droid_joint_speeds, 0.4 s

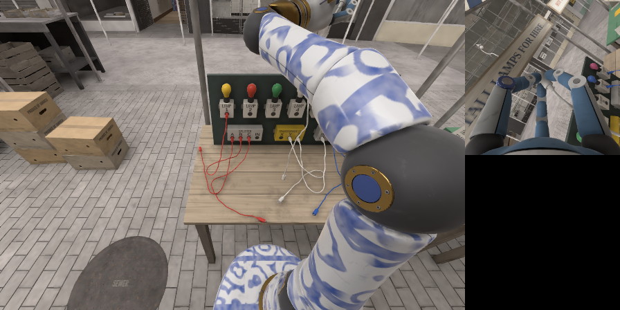R joints 34 5 53 84 76 -73 91, 569 -108 735, 57 -80 17, 10 -13 -99, 11, tips 0 -11 144, 13 5 146, -15 6 146. Torso joints 568. Base. Head 0 46. Camera 21 151 774, 70 0 -72, 0 -100 0

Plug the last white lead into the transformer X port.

[0.00, 0.00, 0.00, 0.00, 0.00, 0.00, 0.00, 1.00, 0.000, 0.000, 0.000, 0.000, 0.000, 0.000, 0.000, 0.000, 0.000, 0.000, 0.000, 0.000, 0.000, 0.00, 0.00]
